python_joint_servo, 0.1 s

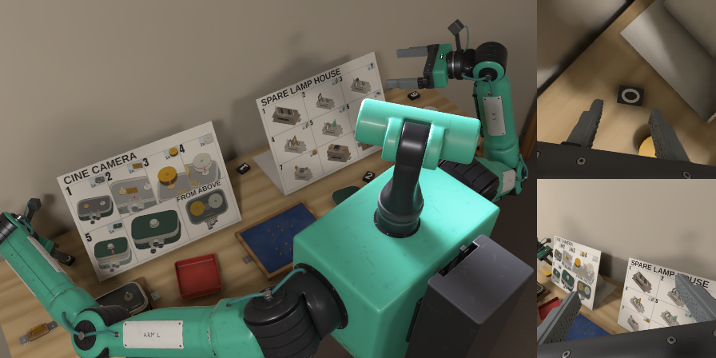R joints 9 51 56 141 -83 88 5, 383 -392 458, 84 47 -29, 50 -87 4, 110. L joints 58 34 -34 44 -110 85 -70, 771 432 61, 17 -37 -91, -91 -42 0, 54. Torso joints 665. Base. Camera -303 579 1298, 53 -44 -73, -65 -76 -2
right.servo_j([0.152, 0.885, 0.974, 2.459, -1.455, 1.537, 0.090])
right.gripper.move(0.110)
left.servo_j([1.018, 0.601, -0.601, 0.777, -1.928, 1.487, -1.221])
left.gripper.move(0.054)
torso.move(0.665)
base.move(0.000, 0.000, 0.000)

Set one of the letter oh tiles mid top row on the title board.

right.servo_j([0.151, 0.884, 0.974, 2.459, -1.456, 1.537, 0.089])
left.servo_j([0.989, 0.584, -0.571, 0.785, -1.958, 1.477, -1.218])
